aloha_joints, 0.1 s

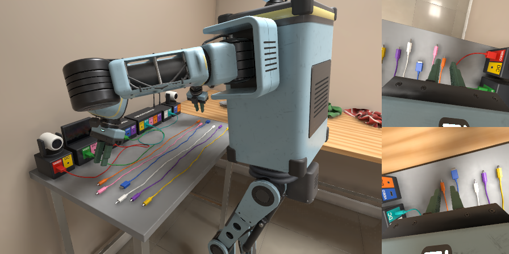R joints 79 33 -89 93 56 -100 142, 473 -239 891, 8 -41 -91, -98 -18 0, 24. L joints 87 65 -103 108 62 -89 149, 376 444 891, -6 41 -91, 99 17 1, 24. Torso joints 505. Base. Camera -282 780 1320, 57 -72 -39, -77 -64 4
[1.522, 1.140, -1.803, 1.893, 1.082, -1.549, 2.605, 0.22, 1.381, 0.570, -1.555, 1.631, 0.973, -1.748, 2.477, 0.22, 0.505, 0.000, 0.000, 0.000]

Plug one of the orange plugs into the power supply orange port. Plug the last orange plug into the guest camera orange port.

[1.501, 1.129, -1.806, 1.876, 1.069, -1.529, 2.609, 0.22, 1.368, 0.564, -1.559, 1.601, 0.959, -1.725, 2.463, 0.22, 0.505, 0.000, 0.000, 0.000]
